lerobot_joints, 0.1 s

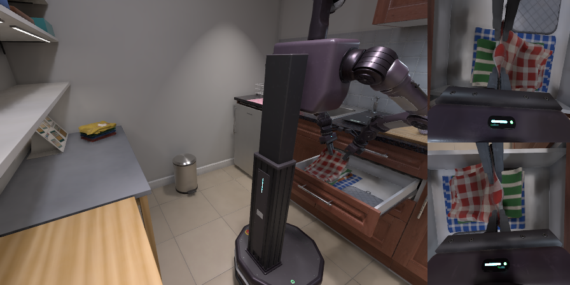R joints 51 27 -85 76 -48 -12 30, 463 -19 773, 4 41 -91, 100 5 7, 5. L joints 49 35 -85 82 -45 -13 33, 458 64 773, 9 -40 -91, -100 -5 -7, 5. Torso joints 814. Base. Camera -758 -618 1356, 43 81 -39, 88 -48 -2
{"right_j1.pos": 50.7, "right_j2.pos": 27.2, "right_j3.pos": -85.5, "right_j4.pos": 75.6, "right_j5.pos": -47.8, "right_j6.pos": -11.6, "right_j7.pos": 30.4, "right_grip.pos": 4, "left_j1.pos": 48.9, "left_j2.pos": 35.3, "left_j3.pos": -85.0, "left_j4.pos": 82.0, "left_j5.pos": -44.8, "left_j6.pos": -12.7, "left_j7.pos": 33.5, "left_grip.pos": 4, "t1.pos": 813.5, "forward.pos": 0.0, "left.pos": 0.0, "turn_left.pos": 0.0}

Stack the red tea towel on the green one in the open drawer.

{"right_j1.pos": 50.6, "right_j2.pos": 26.6, "right_j3.pos": -85.8, "right_j4.pos": 74.4, "right_j5.pos": -46.7, "right_j6.pos": -11.8, "right_j7.pos": 29.4, "right_grip.pos": 0, "left_j1.pos": 48.9, "left_j2.pos": 34.4, "left_j3.pos": -85.1, "left_j4.pos": 80.1, "left_j5.pos": -44.5, "left_j6.pos": -12.1, "left_j7.pos": 32.8, "left_grip.pos": 1, "t1.pos": 813.5, "forward.pos": 0.0, "left.pos": 0.1, "turn_left.pos": 0.0}
